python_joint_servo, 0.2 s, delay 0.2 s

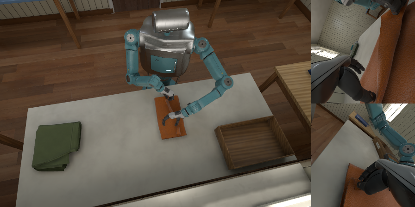R joints 44 -1 -43 113 -137 98 164, 392 73 53, 1 2 -100, 13 99 2, 0, tips 17 42 123, 21 58 125, 5 56 124. L joints 72 45 -70 96 87 -37 -52, 589 116 40, 43 -16 -89, -10 97 -22, 69, tips 15 -5 125, 21 -89 125, 4 -89 125. Torso joints 217. Base. Camera 1031 51 1208, -45 -5 -89, -16 99 3
right.servo_j([0.769, -0.010, -0.752, 1.979, -2.387, 1.706, 2.866])
right.gripper.move(0.000)
right.move_thumb(0.017, 0.042, 0.123)
right.move_index(0.021, 0.058, 0.125)
right.move_middle(0.005, 0.056, 0.124)
left.servo_j([1.260, 0.794, -1.225, 1.679, 1.525, -0.652, -0.900])
left.gripper.move(0.069)
left.move_thumb(0.015, -0.005, 0.125)
left.move_index(0.021, -0.089, 0.125)
left.move_middle(0.004, -0.089, 0.125)
torso.move(0.217)
base.move(0.000, 0.000, 0.000)

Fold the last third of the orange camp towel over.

right.servo_j([0.837, -0.005, -0.824, 1.929, -2.359, 1.703, 2.912])
right.move_thumb(0.019, 0.066, 0.111)
right.move_index(0.020, 0.039, 0.117)
right.move_middle(0.005, 0.049, 0.120)
left.servo_j([1.253, 0.802, -1.209, 1.658, 1.577, -0.659, -0.951])
left.gripper.move(0.070)
left.move_thumb(0.015, -0.004, 0.125)
left.move_middle(0.004, -0.090, 0.125)
